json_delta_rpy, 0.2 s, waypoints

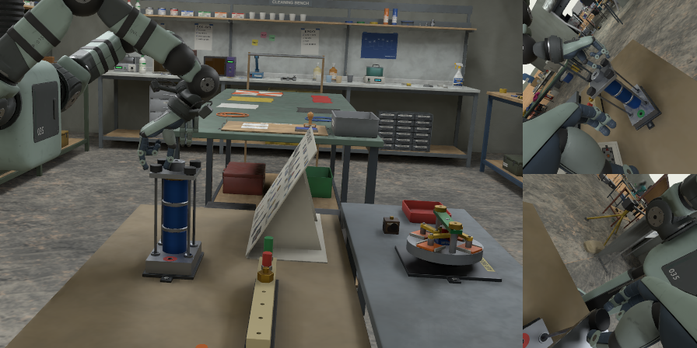R 396 -82 237, 0 0 -100, -97 -26 0, 18, tips 13 18 104, 13 61 105, 5 36 62, -9 34 55. L 412 173 251, 0 0 -100, -26 97 0, 52, tips 12 -7 105, 20 -71 105, 5 -71 105, -9 -34 55. Base. Camera 677 -1355 502, -4 98 -21, 100 5 4

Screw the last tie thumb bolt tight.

{"right": {"position": {"x": -0.1, "y": 2.0, "z": 0.0}, "rotation": {"roll": 0.0, "pitch": 0.1, "yaw": -1.7}, "grip": 0.18, "thumb": {"thumb_x": 0.0, "thumb_y": 3.0, "thumb_z": 0.0}, "index": {"index_x": 0.0, "index_y": -4.0, "index_z": 0.0}, "middle": {"middle_x": 0.0, "middle_y": -0.4, "middle_z": -0.7}, "ring": {"ring_x": 0.6, "ring_y": -0.3, "ring_z": -1.3}}, "left": {"position": {"x": 0.7, "y": 0.3, "z": -0.4}, "rotation": {"roll": -0.1, "pitch": 0.2, "yaw": -0.3}, "grip": 0.65, "thumb": {"thumb_x": 0.2, "thumb_y": 0.4, "thumb_z": 0.0}, "index": {"index_x": 0.0, "index_y": -0.5, "index_z": 0.0}, "middle": {"middle_x": 0.0, "middle_y": -0.8, "middle_z": 0.0}, "ring": {"ring_x": 0.0, "ring_y": 0.1, "ring_z": 0.0}}, "base": {"forward": 0.3, "left": -0.5, "turn_left": 0.0}}
